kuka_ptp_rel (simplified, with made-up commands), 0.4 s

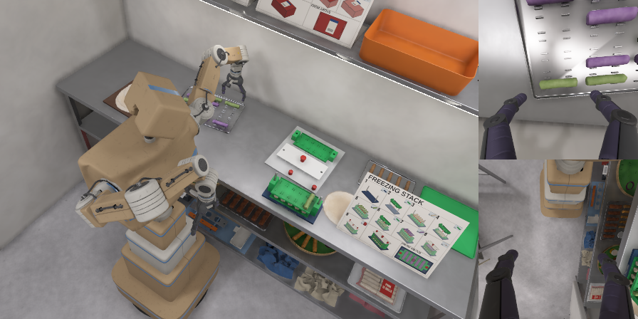R joints 136 -1 -103 107 -61 39 113, 282 -32 242, 0 0 -100, 0 100 0, 126, tips 0 -74 146, 0 74 147. L joints 58 121 -105 60 -57 36 44, -86 755 84, 0 -1 -100, -99 -13 0, 104, tips 0 60 146, 0 -60 147. Torso joints 534. Base. Camera 646 -577 1414, -27 57 -78, 84 53 9

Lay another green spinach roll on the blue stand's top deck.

R: PTP_REL {A1 0.01, A2 -0.06, A3 0.01, A4 -0.05, A5 0.00, A6 0.02, A7 0.01}
L: PTP_REL {A1 3.64, A2 -2.01, A3 -4.85, A4 -2.83, A5 1.70, A6 0.57, A7 1.52}
L: GRIP(104.5)
